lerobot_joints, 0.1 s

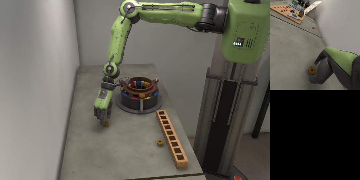R joints -53 98 91 -2 100, 404 -519 33, 0 0 -100, 100 -4 0, 27, tips 15 18 124, 15 76 125, 6 44 74, -10 40 66. Torso joints 755. Base. Camera 1228 -97 725, -82 -28 -50, -34 94 2
{"j1.pos": -53.2, "j2.pos": 98.2, "j3.pos": 91.1, "j4.pos": -2.4, "j5.pos": 100.1, "grip.pos": 28, "thumb_x.pos": 15.1, "thumb_y.pos": 17.9, "thumb_z.pos": 124.0, "index_x.pos": 14.8, "index_y.pos": 76.0, "index_z.pos": 125.1, "middle_x.pos": 6.1, "middle_y.pos": 43.9, "middle_z.pos": 74.4, "ring_x.pos": -10.3, "ring_y.pos": 40.1, "ring_z.pos": 65.9, "t1.pos": 755.0, "forward.pos": 0.0, "left.pos": 0.0, "turn_left.pos": 0.0}

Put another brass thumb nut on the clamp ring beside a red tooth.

{"j1.pos": -53.2, "j2.pos": 98.2, "j3.pos": 91.0, "j4.pos": -2.4, "j5.pos": 100.1, "grip.pos": 28, "thumb_x.pos": 14.4, "thumb_y.pos": 18.4, "thumb_z.pos": 124.0, "index_x.pos": 14.8, "index_y.pos": 76.0, "index_z.pos": 125.1, "middle_x.pos": 6.0, "middle_y.pos": 44.2, "middle_z.pos": 74.2, "ring_x.pos": -10.3, "ring_y.pos": 40.1, "ring_z.pos": 66.0, "t1.pos": 737.0, "forward.pos": -0.1, "left.pos": 0.0, "turn_left.pos": 0.0}
